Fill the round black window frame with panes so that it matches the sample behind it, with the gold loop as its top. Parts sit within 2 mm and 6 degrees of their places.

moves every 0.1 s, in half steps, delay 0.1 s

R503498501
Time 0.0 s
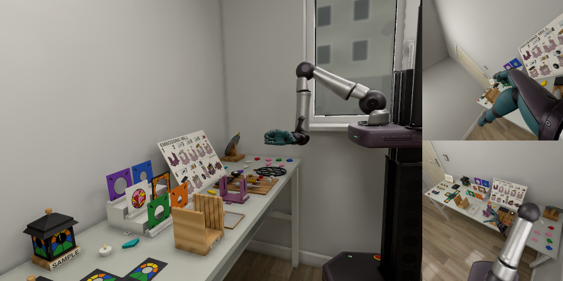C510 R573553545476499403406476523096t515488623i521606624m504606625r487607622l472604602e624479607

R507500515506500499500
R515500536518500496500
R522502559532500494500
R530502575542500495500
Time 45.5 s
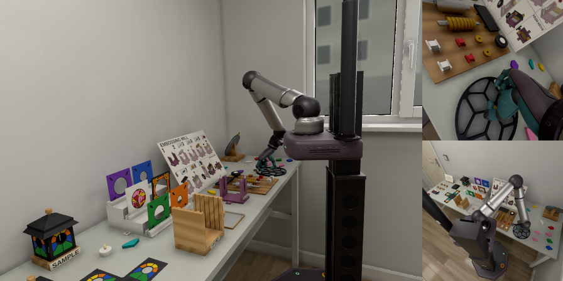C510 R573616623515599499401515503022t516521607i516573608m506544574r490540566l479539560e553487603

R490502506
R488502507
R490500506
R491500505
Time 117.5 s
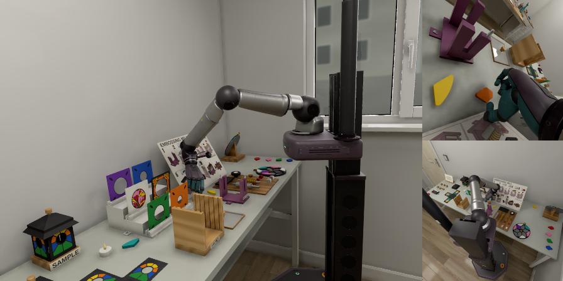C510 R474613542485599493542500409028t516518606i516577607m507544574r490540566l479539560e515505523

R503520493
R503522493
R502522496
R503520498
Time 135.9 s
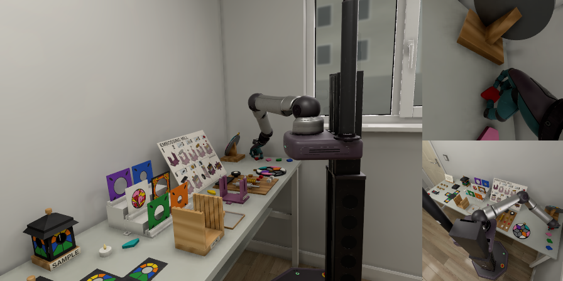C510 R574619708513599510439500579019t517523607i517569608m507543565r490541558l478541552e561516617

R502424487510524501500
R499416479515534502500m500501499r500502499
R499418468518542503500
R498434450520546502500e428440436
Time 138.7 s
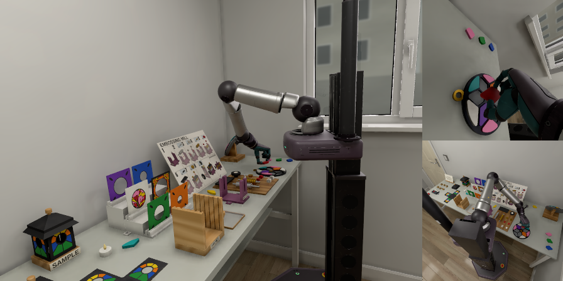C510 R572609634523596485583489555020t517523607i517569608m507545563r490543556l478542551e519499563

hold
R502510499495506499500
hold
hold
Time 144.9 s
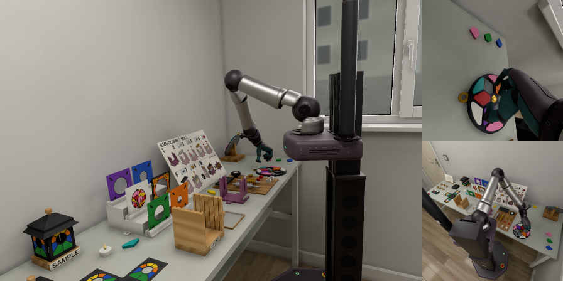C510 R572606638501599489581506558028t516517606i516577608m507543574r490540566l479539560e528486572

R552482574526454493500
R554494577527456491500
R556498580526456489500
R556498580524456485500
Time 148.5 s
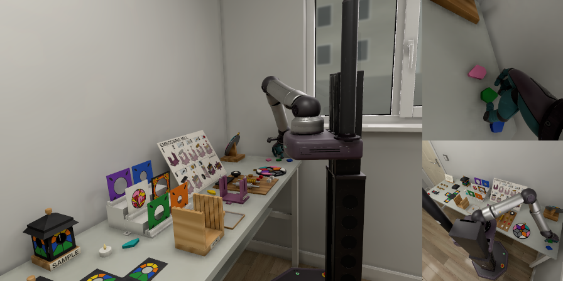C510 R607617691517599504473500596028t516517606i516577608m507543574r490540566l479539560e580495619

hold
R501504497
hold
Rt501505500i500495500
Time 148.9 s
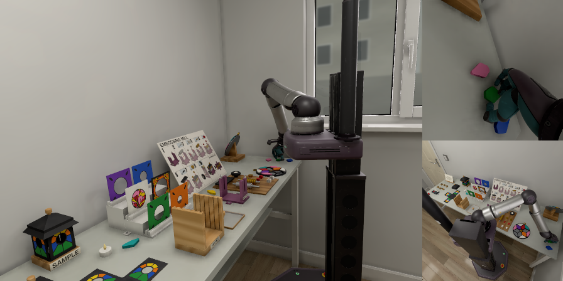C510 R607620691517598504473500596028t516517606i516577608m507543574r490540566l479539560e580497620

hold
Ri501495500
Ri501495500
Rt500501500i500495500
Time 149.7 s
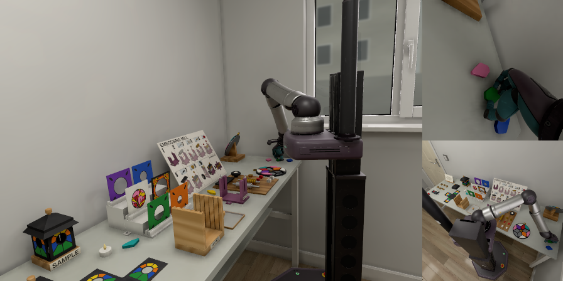C510 R607620691517599505473500596020t517521607i517569608m507543574r490540566l479539560e580497620

Rt501504499i501495499m500500497l501500497
Rt500504499m500500497r500500497l501500497
Rt500505499i501493498m500500497r500500497
Rm500500497l500500498
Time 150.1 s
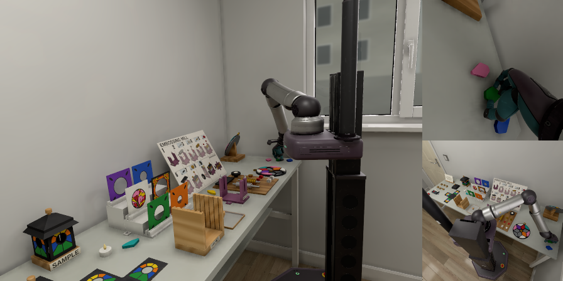C510 R607620691517598504473500596019t517522606i517569608m507543571r491540563l479539556e580497620

Rm500500497r500500497l500500498
hold
R500498500t500505498m500500497r499500497l500501498
R499482498
R498460497500498500500m500500497r500501498l500501498
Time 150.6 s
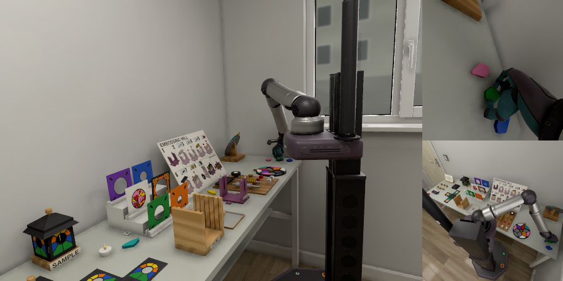C510 R607620691517599504473500596019t517523607i517569608m507543566r490540559l479540553e580497620

R495428489505488501500e495444477
R490404476511478503500
R479408450515470502500m500501499r499502499l500501499
R465426423518466503500
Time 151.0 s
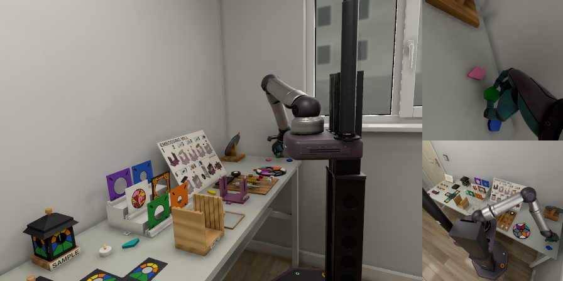C510 R607612690516598507469498595019t517523607i517569608m507543564r491541557l479541551e580491617

R453456400520464502500
R446476388520464502500
R444490382519464500500
R441496381514466501500
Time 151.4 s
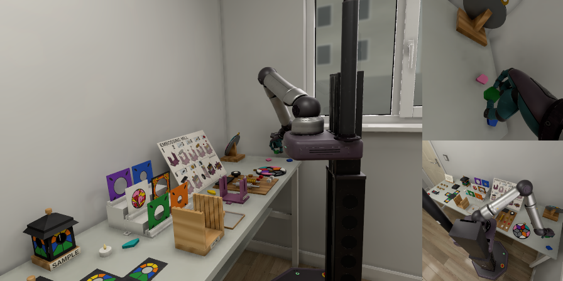C510 R600603678512597519452489587019t517523607i517569608m507544563r490542556l478542551e574482611

R441498381504466500500
R441498381493464500500e468480475
R440498382481464500500e475470471
R441502384473464498500
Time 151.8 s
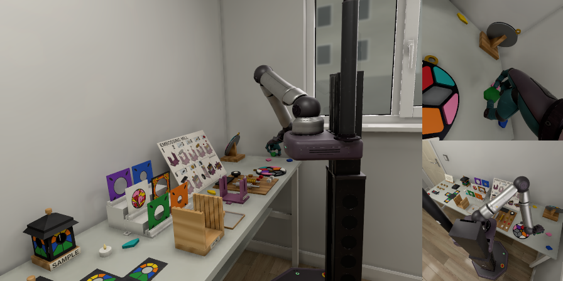C510 R592602662509596526439484578019t517523607i517569608m507544563r490542556l478542551e568480608

R445522395467464497500
R453544412462464495500
R465562439459464495500
R480564468461466493500
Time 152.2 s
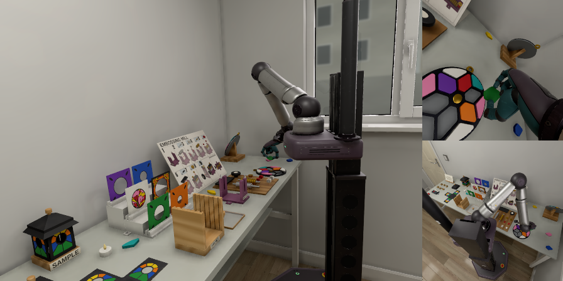C510 R582605643506599513424497564019t517523607i517569608m507544563r490542556l478542551e565477604

R492546486471474494500
R499526494
hold
hold
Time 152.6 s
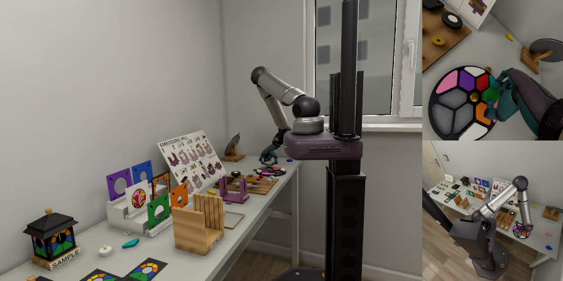C510 R579613639509600497415509552019t517523607i517569608m507544563r490542556l478542551e565482607

hold
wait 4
R503508501500502504500
R505516501500504507500
R507520503
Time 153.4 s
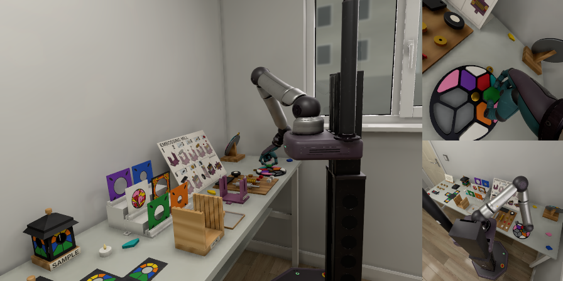C510 R579613639509600496414510551019t517523607i517569608m507544563r490542556l478542551e565483608

R505518504
R503514505
R500508507
R501504509
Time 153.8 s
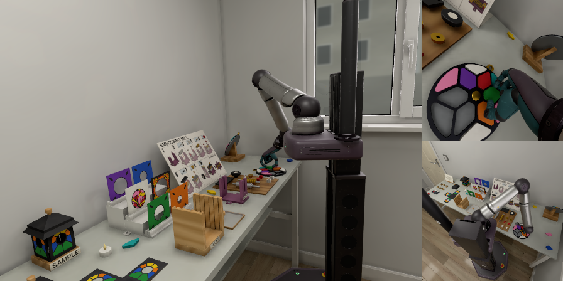C510 R580617639506600495415507552019t517523607i517569608m507544563r490542556l478542551e566486610

R501502509505500501500
R502502503513500506500
R503502501520500509500
R503500498516500504500
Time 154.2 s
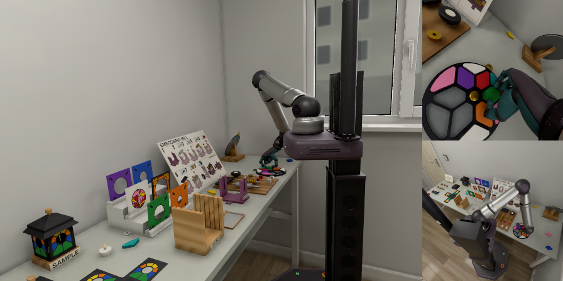C510 R580617641505600497415506552019t517522607i517569608m507544563r490542556l478542551e567487611

R502500499510500496500
R500498500503500493500
Rt499504498i501494498
Rt499501499i500498499
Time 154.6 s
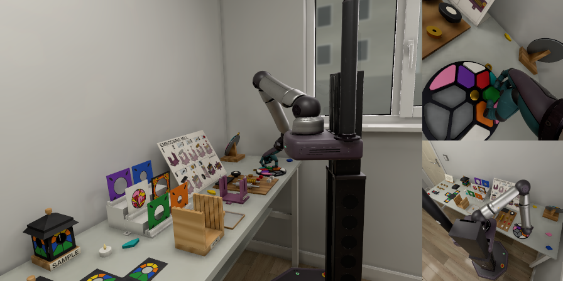C510 R580617641504600504415502552019t518522607i517569608m507544563r490542556l478542551e567487611

Rt500499500i500501500
Rt499496500i499503500
Rt499494500i499506500
R501500497i499507500m500499505r500500503l500499504
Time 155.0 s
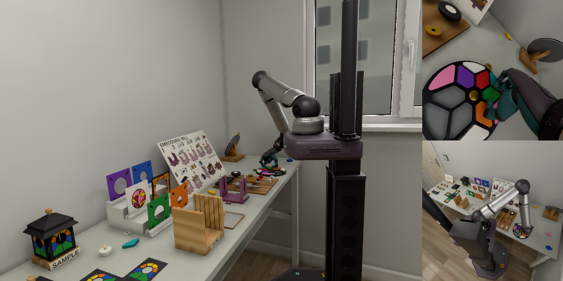C510 R580617641506600504415503553021t517521607i517570608m507544563r490542556l478542551e567487611

Rt499498500m500500506r500499504l500499503
Rm500500506r500498507l501498505
Rm500500506r500500504l500500503
Rm500500505r500501503l500501503
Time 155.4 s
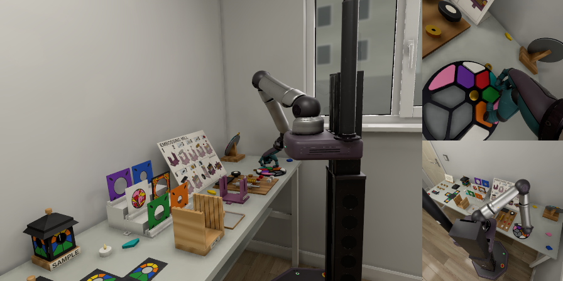C510 R580617641506600504415503553029t516517607i516577608m507544569r490541561l478540554e567487611

Rr500500502l500500502
Rr500500502
hold
Rm499500501r500499501l501500501
Rr500499501
R501496497
R502482499l500499501
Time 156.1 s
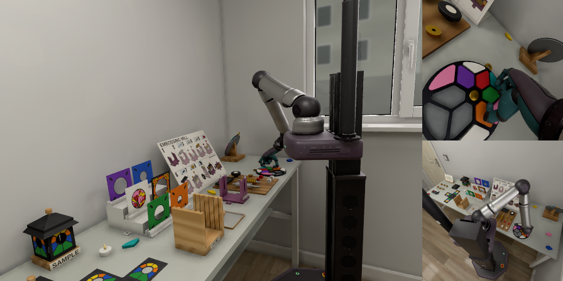C510 R580617641505600504415503553029t516517607i516577608m506544574r490541565l479540558e567487611

R502460499t501504500i501496500r500500501
R502428499500500504500t500504499i500497499m500500499r500499500
R499400498500502512500i500497500m501500500
R495376496499502514500t500502499i500498499r500500499
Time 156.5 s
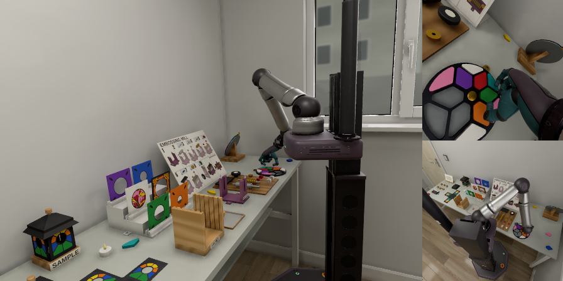C510 R580613641505600504415503552025t516519607i516574608m506544574r490540566l478539559e567483609

R493360493499502517500i500499500r500501500
R487352489499502517500i500498499
R481350488499502517500t500498501i500500501r500500501
R471354483499502517500t500499501
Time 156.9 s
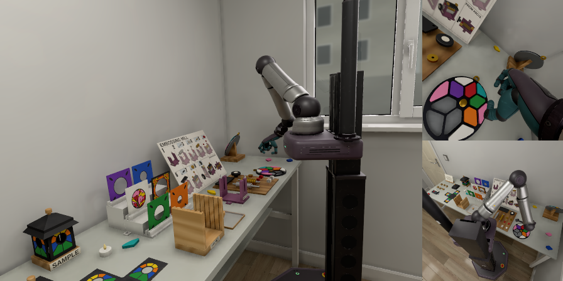C510 R579593641497600504416496553022t516521606i517573607m507544574r490540566l478539559e571467600

R460358480499502517500
R441368473499502517500
R423382465499502517500
R403410456499502517500
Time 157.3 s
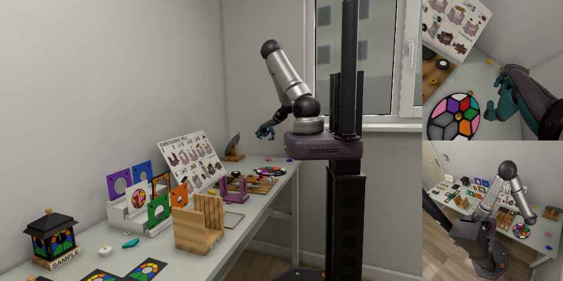C510 R573571638488599503417488554023t516521607i517573608m507544574r490540566l478539559e575452583

R385438451502500518500
R374466443500500519500
R368484438500500519500
R368494433499500517500
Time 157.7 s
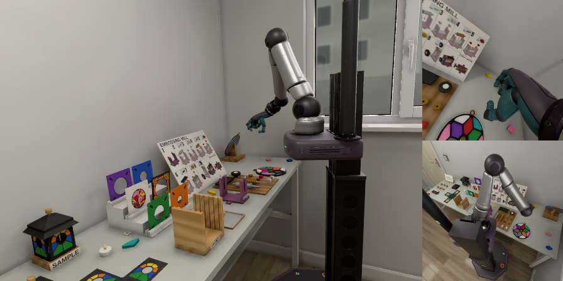C510 R556560631480598504419481555023t516521607i517573608m507544574r490540566l478539559e576444568

R369498428500500516500
R371500424500500516500
R375500419502500518500
R378500415502500518500
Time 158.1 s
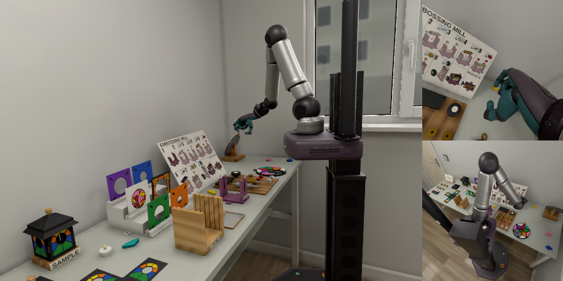C510 R536559621471596504421474555023t516521607i517573608m507544574r490540566l478539559e575442562

R382500410502500518500
R383500405502500518500
R388502402500500516500
R392502397502500518500e451510455
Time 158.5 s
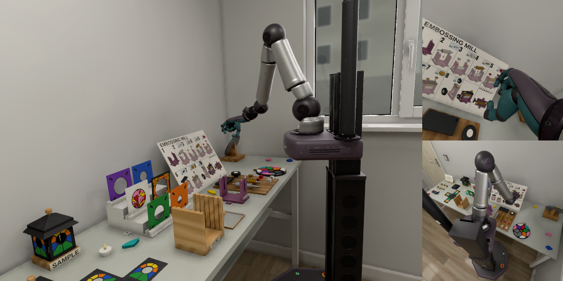C510 R516559608462593504423466555023t516521607i517573608m507544574r490540566l478539559e570442557

R396500392502500518500e449514451
R402500389502500518500e449516447
R404500385502498518500e450516446
R408500385502498518500e451518443
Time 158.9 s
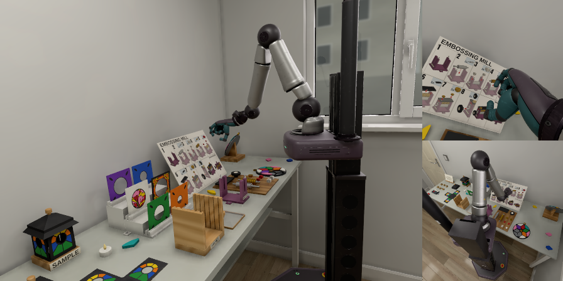C510 R501559594455589505426460554023t516521607i517573608m507544574r490540566l478539559e563444550

R413500380502498518500
R416500378502498518500
R418500374502498518500
R422502377502498518500
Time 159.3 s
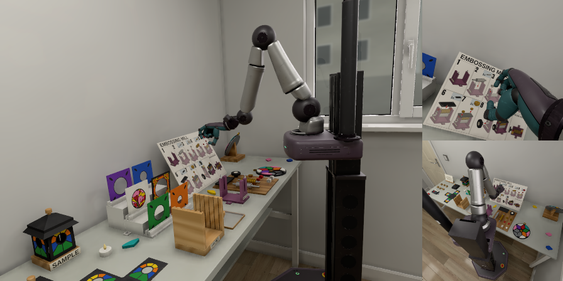C510 R485559574446584505430452553023t516521607i517573608m507544574r490540566l478539559e556447541

R427504381502498518500
R440504398503498517500
R454506420502498515500
R472504451
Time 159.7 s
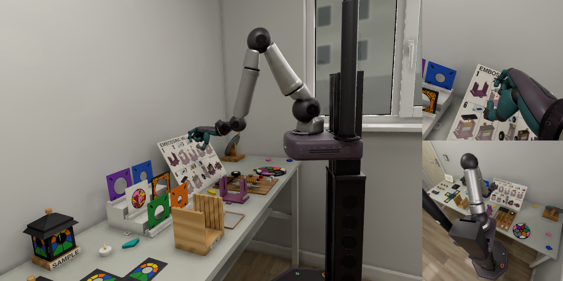C510 R473559556439579505434446552023t516521607i517573608m507544574r490540566l478539559e549451531

R487502475500500507500
hold
hold
hold
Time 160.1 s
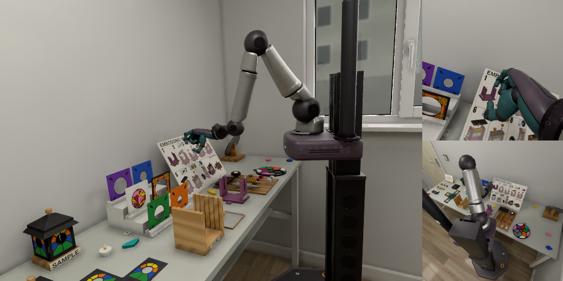C510 R469560549435576505436442551023t516521607i517573608m507544574r490540566l478539559e546454528

hold
hold
hold
R503498505
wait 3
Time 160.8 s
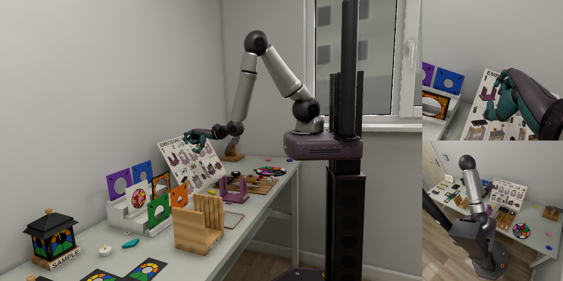C510 R469560549435576505436442551023t516521607i517573608m507544574r490540566l478539559e546454528

hold
B501502500
B504510500
B508523500
R501500497 B512537501
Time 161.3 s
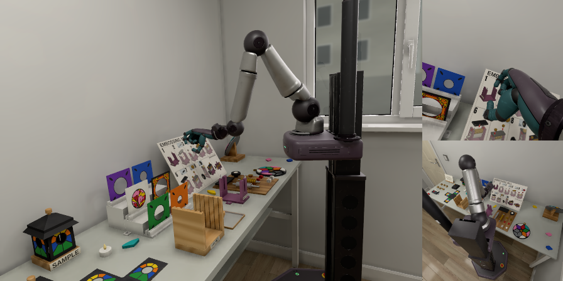C510 R468560548435576505437442551023t516521607i517573608m507544574r490540566l478539559e546454527

B516548501
B519556501
B520561500
B521563501
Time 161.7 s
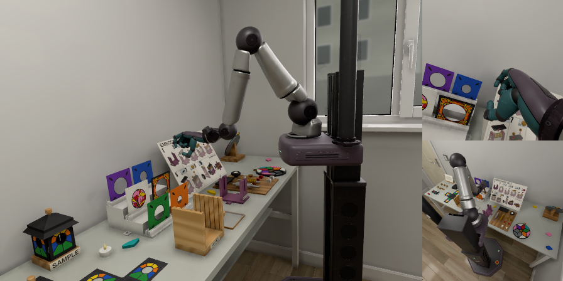C510 R457560529435576505436442551023t516521607i517573608m507544574r490540566l478539559e536454510

B521562501
B519557501
B517550500
B514540500
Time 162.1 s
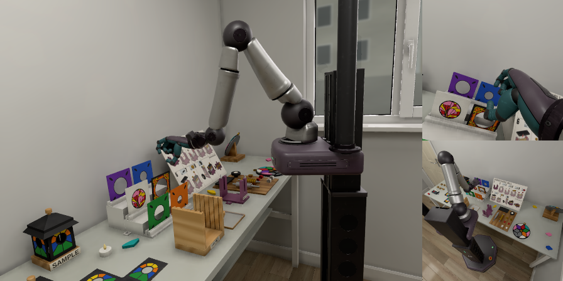C510 R444560505435576505436442551023t516521607i517573608m507544574r490540566l478539559e523454487

B510529500
B505516501
hold
hold
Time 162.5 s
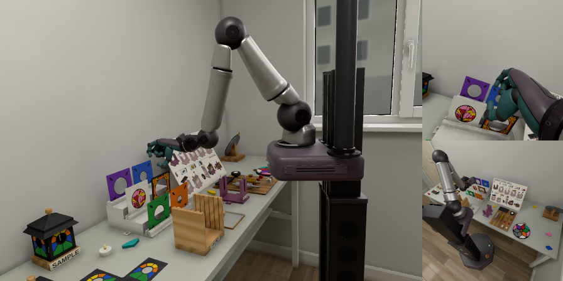C510 R439560495435576505436442551023t516521607i517573608m507544574r490540566l478539559e517454475

hold
hold
hold
hold
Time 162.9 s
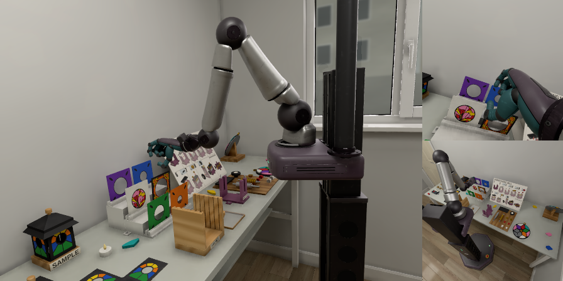C510 R439560496435576505436442551023t516521607i517573608m507544574r490540566l478539559e517454475

hold
hold
R491478501500506493500
R474458499501510486500
R435446497501514478500
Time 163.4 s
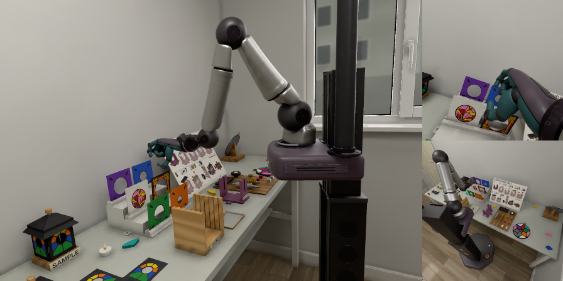C510 R439560496436576505436442551023t516521607i517573608m507544574r490540566l478539559e517454474

R398450494502514476500
R367464489501514474500
R352476479501514474500
R351486459501514474500e446550458
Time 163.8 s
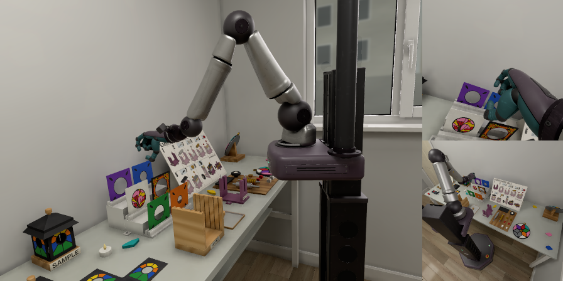C510 R427553495446583511434449555023t516521607i517573608m507544574r490540566l478539559e522451472

R366490433501512474500e441554468
R414494400501512474500e455542480
R471498378501512471500e476526479
R530500368501512471500
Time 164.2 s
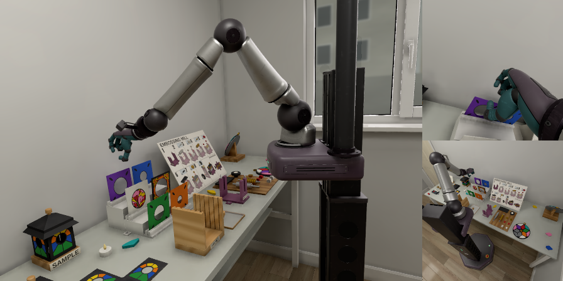C510 R406551488458590515432458560023t516521607i517573608m507544574r490540566l478539559e514458466

R566508369501512471500
R579536387501512471500
R575572408501512471500
R561608431502510468500
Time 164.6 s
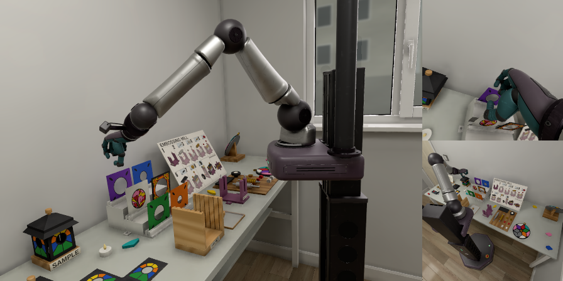C510 R412552468473594518431468564023t516521607i517573608m507544574r490540566l478539559e515459462

R544632450502510468500
R530646465503508470500e438584467
R522652478501510471500e433596470
R514654485501508471500e432606476
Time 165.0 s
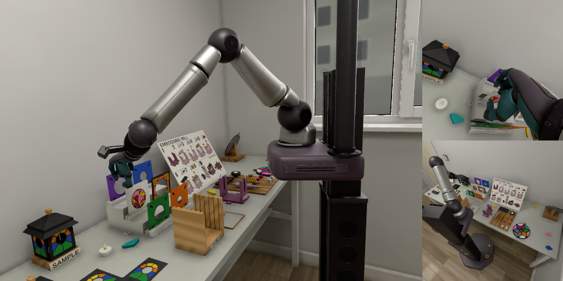C510 R420571458489597520430478568023t516521607i517573608m507544574r490540566l478539559e508467457

R510654489501508471500e431616483
R506652494501508471500e435622490
R505646497500508472500
R502622499499506471500
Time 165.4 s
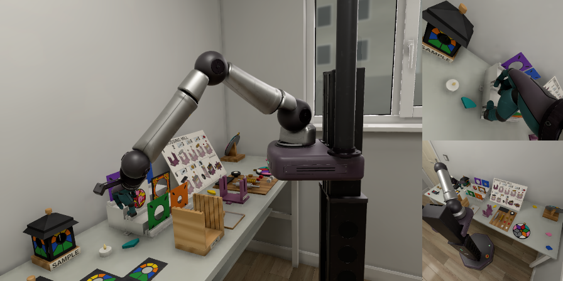C510 R422591456503598521430487570023t516521607i517573608m507544574r490540566l478539559e498484454

R501596502500506472500
R501558502499504479500
hold
hold
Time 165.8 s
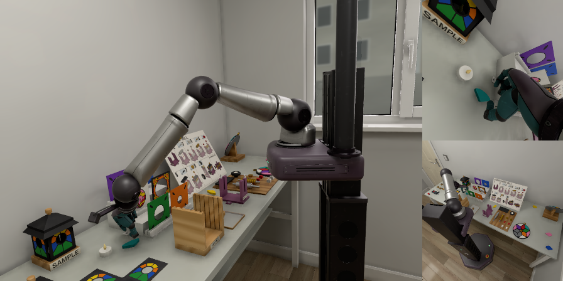C510 R423611456521596521432498573023t516521607i517573608m507544574r490540566l478539559e491500455

hold
hold
R501500502
hold
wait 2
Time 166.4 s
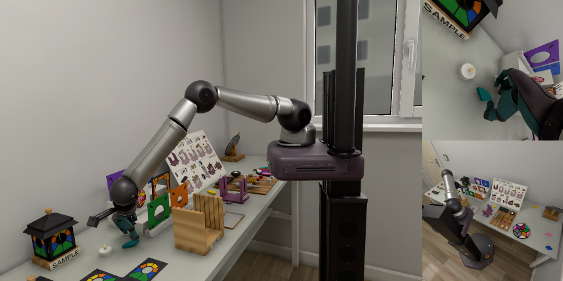C510 R423613456523595521432500573023t516521607i517573608m507544574r490540566l478539559e490502456

hold
R503512498
R502526496500498500500
R502536496
R503536498
R502528499
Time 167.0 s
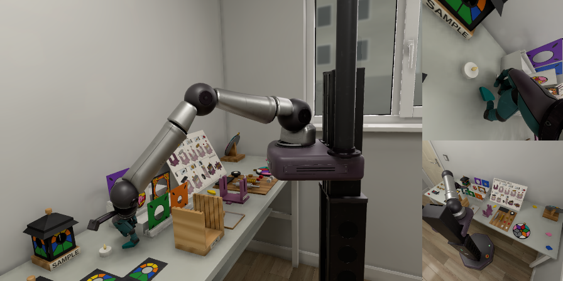C510 R423616455523595521432500573023t516521607i517573608m507544574r490540566l478539559e490504455

R503520501
hold
hold
hold
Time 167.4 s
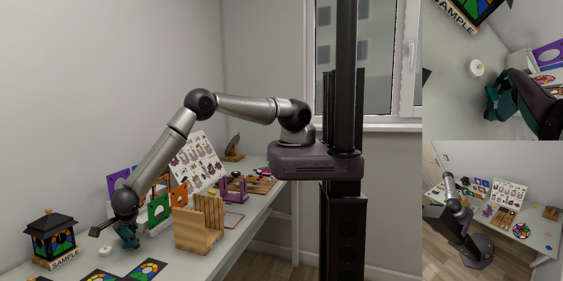C510 R423620455523595521431500573023t516521607i517573608m507544574r490540566l478539559e489508455

Rt501505500i501495500
hold
Ri501495500
Rt500502500i500495500
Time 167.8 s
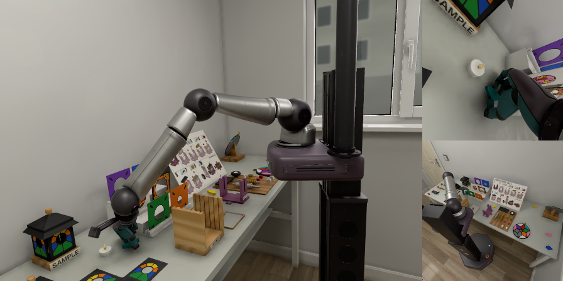C510 R423620455522595521431500573016t517525607i517568608m507544574r490540566l478539559e489508455

Rt500502500i500495500
Rt500502500i500495500
Rt500499499i500499499
Rt500502498i501497498m500500498r500500498l501500499
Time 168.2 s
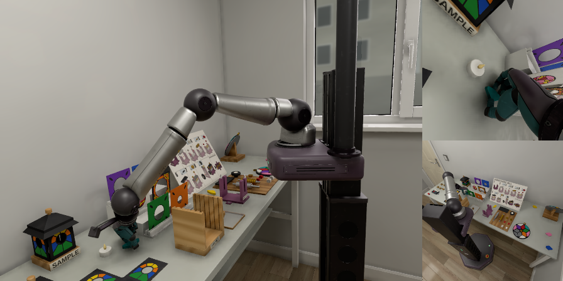C510 R423620455522595521431500573014t517525607i517565609m507544574r490540566l478539559e489508455

Rt500505497i501495497m500500497r500500497l501500497
Rt501506498i501494498m500500497r500500497
Rt501504499m500500497r500500497l501501497
Rt500501500i500498500m500500497r500500497
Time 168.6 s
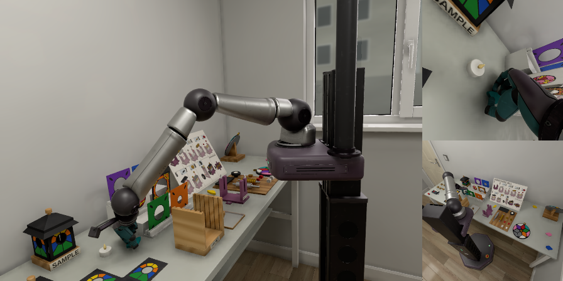C510 R423620455522595521431500573007t517530605i518559606m507544571r490540563l479539557e489508455

Rt500501501i500499501m500500497r500500497l500500498
Rm500500497l500500498
Rt500502500i500498500m500500497r500501498l500501498
Rt500502500i500497500
Ri500498500
